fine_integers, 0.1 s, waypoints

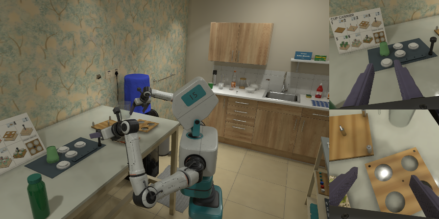R 573 -472 1235, 44 -38 -81, -69 -72 -4, 109. L 539 292 1400, 83 -38 -41, -42 -91 0, 42. Base. Camera 6 1269 1920, 18 -92 -34, -98 -20 2
57286,-47232,123474,26123,-10650,8546,10896,53866,29249,139980,23994,-5322,15519,4193,0,0,0

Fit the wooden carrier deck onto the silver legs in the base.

56630,-48766,120792,25835,-11484,7876,10896,53884,29243,139969,23987,-5356,15503,4193,37,16,3
